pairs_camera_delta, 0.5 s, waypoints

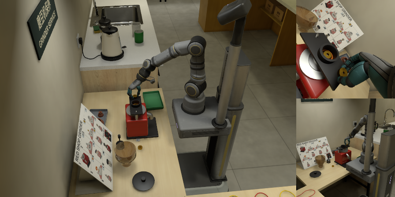R -82 -15 1687, 3 78 62, -93 24 -26, 20, tips 12 22 104, 19 55 105, 5 54 105. Base. Camera 1252, -1 -78 -62

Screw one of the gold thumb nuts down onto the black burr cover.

position x=-1 y=-1 z=-1 rotation rx=+0.8 ry=+38.7 rz=+31.6 grip=-15 thumb thumb_x=+4 thumb_y=+21 thumb_z=-6 index index_x=+0 index_y=-10 index_z=-3 middle middle_x=+0 middle_y=-9 middle_z=-4 | base forward=+1 left=+0 turn_left=+0.0
